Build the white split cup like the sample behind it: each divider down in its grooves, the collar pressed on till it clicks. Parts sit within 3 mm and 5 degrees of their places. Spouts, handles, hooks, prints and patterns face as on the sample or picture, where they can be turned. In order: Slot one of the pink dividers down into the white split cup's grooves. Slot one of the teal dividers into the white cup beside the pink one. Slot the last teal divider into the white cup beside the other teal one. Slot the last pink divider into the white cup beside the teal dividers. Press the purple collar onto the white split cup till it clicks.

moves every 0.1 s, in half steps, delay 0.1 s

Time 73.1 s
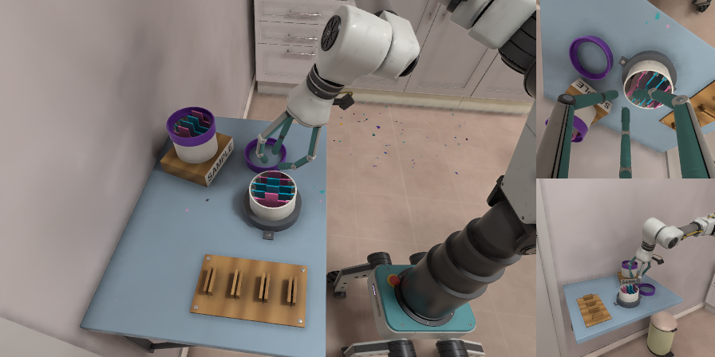C552 R502622359466594507486502401033t500477700i519511700m480511700e552548442

R474504625490500459500t500483500i515509500m484509500
R478532614493500462500t500483500i515509500m484509500e542526543
R480556598495500468500t500483500i515509500m484509500e527528530
R488578567496500476500t500483500i516509500m484509500e509534513
R493588541499500484500t500483500i516509500m484509500e503538510
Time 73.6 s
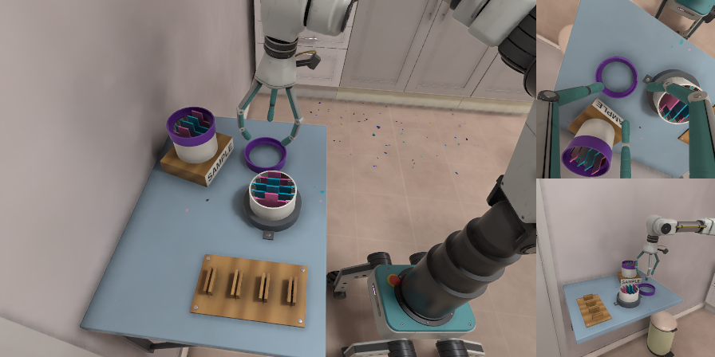C552 R498625382492600501486500401088t500449700i543525700m456525700e562551452

R498580518499500490500t500483500i516509500m485509500e494534501
R501564506t500486499i512507499m488507499
R500538500
Ri503502500
hold
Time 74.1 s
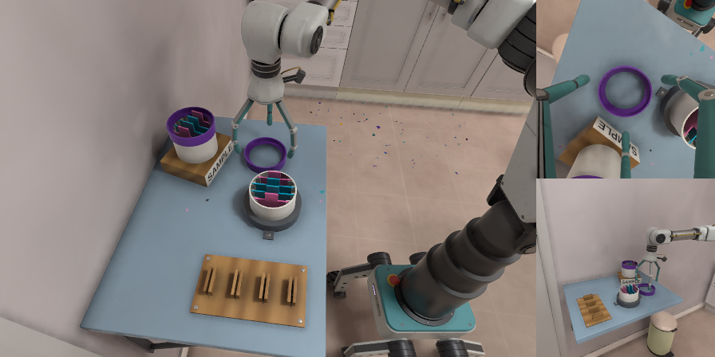C552 R497640387500600500486500401137t500425699i565537699m435537699e561557453

hold
hold
R500510498t500504500i498499500m503498500
R500524498t500506500i496498499m505497500
R500536498i496498500
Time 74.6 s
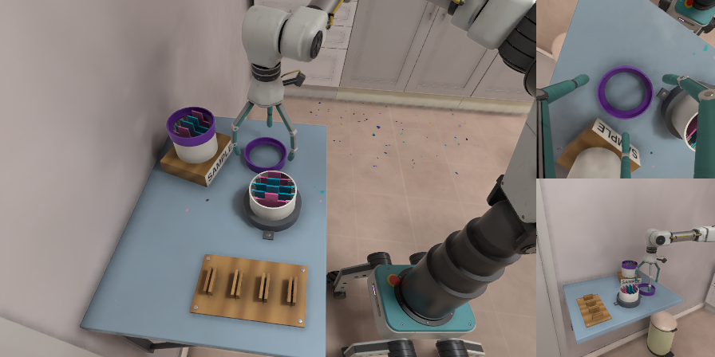C552 R497642388500600500486500401136t500426699i565538700m436537699e561558453

R500542498t500504500i496497500m504498500
R502540498t500505501i495497501m506497501
R502536500t500510501i489494501m512493501
R502522498t500500501i499500500m500500501
Rt500497500m496502500
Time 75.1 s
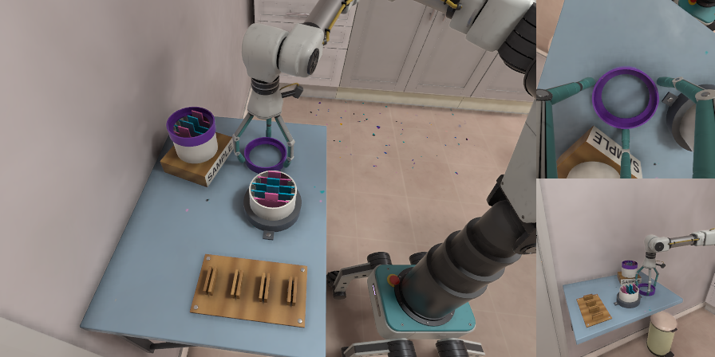C552 R497651388500600500486500401112t500437700i554532700m447531700e560562453

R502502498500500500500
Rt500498499
Ri501500500
hold
Rt500505500i496497500m504498500
Ri496498500
Rt500505500i496498500
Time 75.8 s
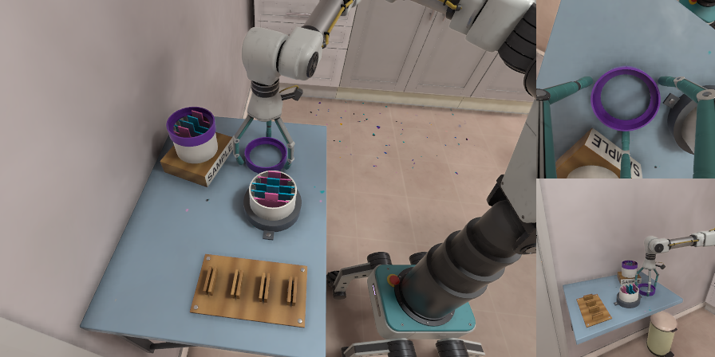C552 R497651388500600500486500401120t500434699i557533700m443533700e560562452

Rt500505500i496498500m504498500
Rt500505500i496498500m504498500
Rt500505500i496498500m504498500
Rt500501500i500499500m500499500
Rt500511500i486491500m514492500
Rt500523499i472483498m528483498
Rt500532496i461477494m539478494
R502488498t500531497
R502470498t500529497m537477494
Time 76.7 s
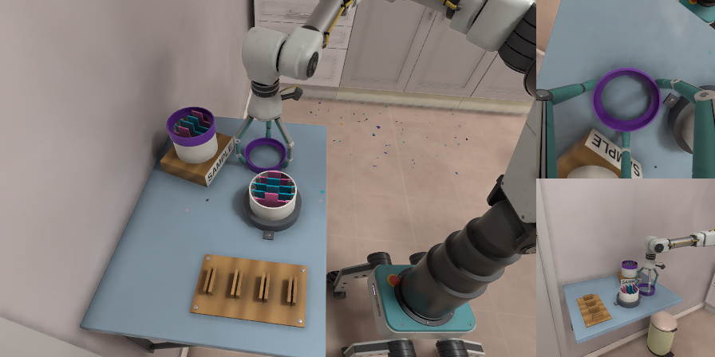C552 R497651388500600500486500401107t500443699i552531700m449531700e560562452

R502442498i461476494m537476494
R502412498e508462503
R502390498e510454503
R502378498e508450499
R504386480e497456492
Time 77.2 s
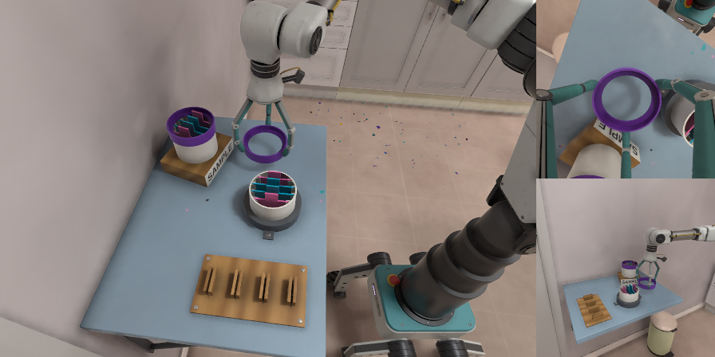C552 R497637388500600500486500401107t500442699i552531700m448531700e561557453

R508404447e482458475
R513434411e462462457
R514460382
R515482368
R514492360
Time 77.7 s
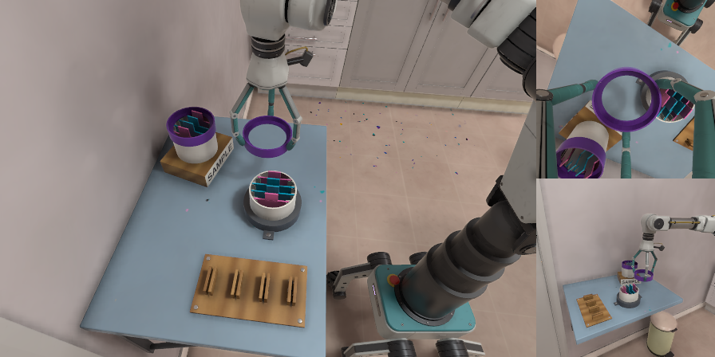C552 R498622374500600500486500401107t500442699i552531700m448531700e557548447

R517502366e439492425
R516514376e446492426
R512526407e457504443
R509536443e473512470
R506534473
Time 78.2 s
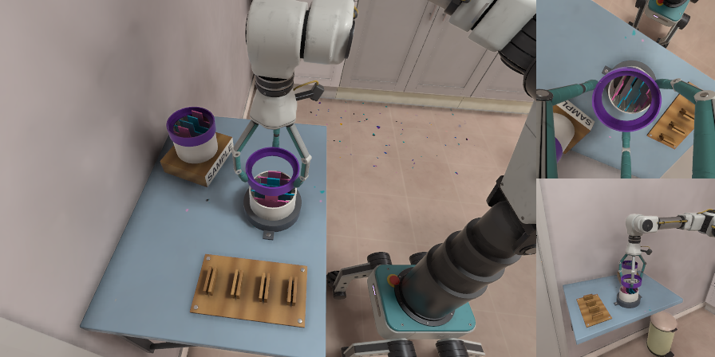C552 R501625349500600501486501401107t500442699i552531700m448531700e543546430

hold
hold
hold
hold
R502508498t500534496i455473491m544474491
R502516498t500539494i449470488m551470488
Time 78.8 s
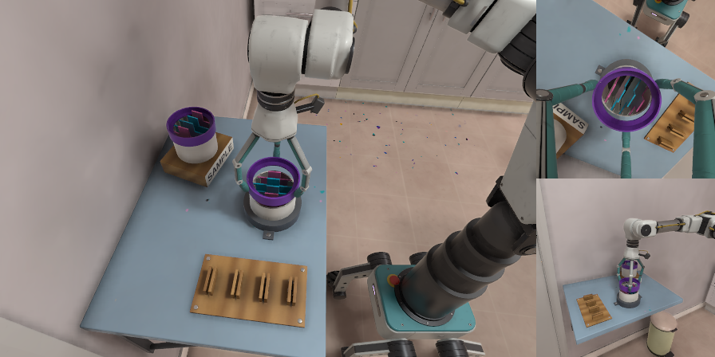C552 R501628348500600500486500401107t500442699i552531700m448531700e543548430

R504524498t500540494i447469488m552469488
R502524498
R504524498i447468487
R502524498
R502524498498500502500
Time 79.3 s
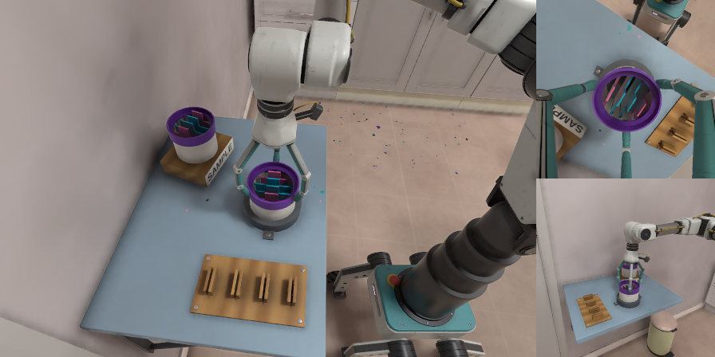C552 R501633348500600500486500401106t500443699i552532699m449531700e542551430

R502524498
R502526498
R502530498
R502530498t500541494i448469489
R502526500
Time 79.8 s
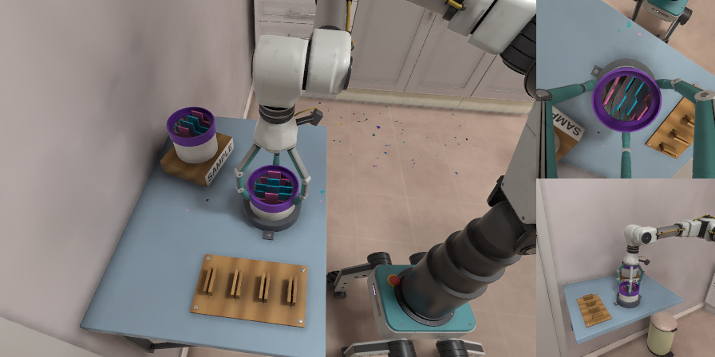C552 R501635348499600499486499401106t500442698i552531699m449531699e542552430

R502510500
R502496500
R502486498
R502478498
R502476498
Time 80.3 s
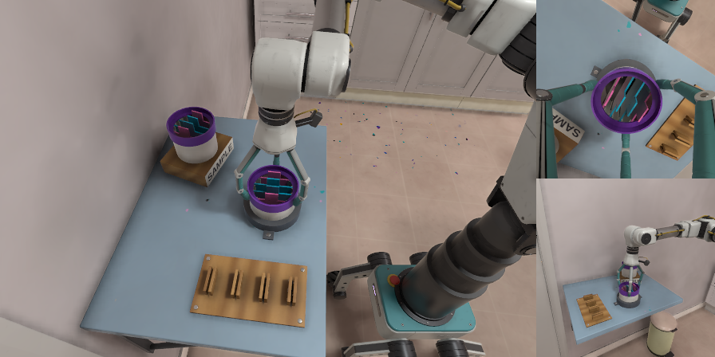C552 R501636348500600499486499401106t500443698i551532699m448530700e542553430

hold
hold
hold
hold
R504500498
